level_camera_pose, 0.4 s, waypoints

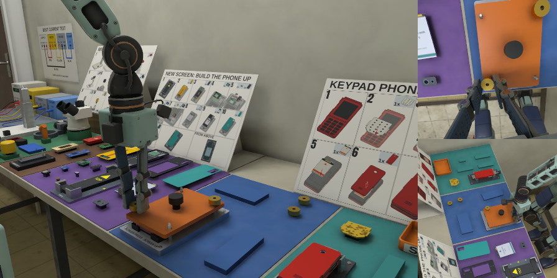R -154 302 635, 0 100 0, 84 0 -54, 25. Base. Camera 366, -1 27 96, 100 3 0
R462575409500600500584500446025 B500500500

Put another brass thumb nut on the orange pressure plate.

R461575409500600500600500493038
